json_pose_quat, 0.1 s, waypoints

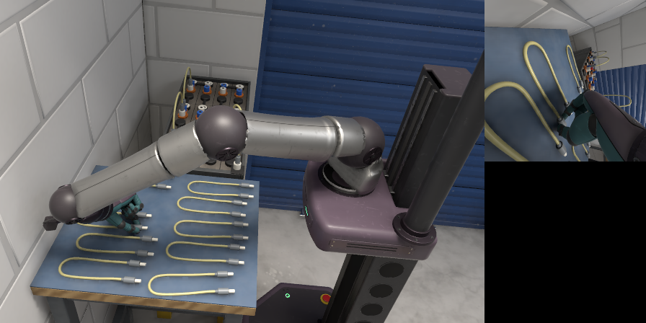R 570 65 14, -54 -6 -84, 10 -99 0, 2, tips 15 35 124, 16 60 125, 7 45 63, -10 42 56, -22 42 51. Base. Camera 331 764 792, -1 -79 -61, -99 -5 9
{"arm": {"position": [0.570, 0.065, 0.014], "rotation": [0.014, 0.957, 0.050, -0.285], "gripper": 0.002, "thumb": [0.015, 0.035, 0.124], "index": [0.016, 0.060, 0.125], "middle": [0.007, 0.045, 0.063], "ring": [-0.010, 0.042, 0.056], "little": [-0.022, 0.042, 0.051]}, "base": [0.000, 0.000, 0.000]}

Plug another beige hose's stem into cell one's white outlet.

{"arm": {"position": [0.571, 0.068, 0.055], "rotation": [0.015, 0.965, 0.076, -0.250], "gripper": 0.000, "thumb": [0.016, 0.046, 0.120], "index": [0.017, 0.049, 0.121], "little": [-0.022, 0.041, 0.051]}}
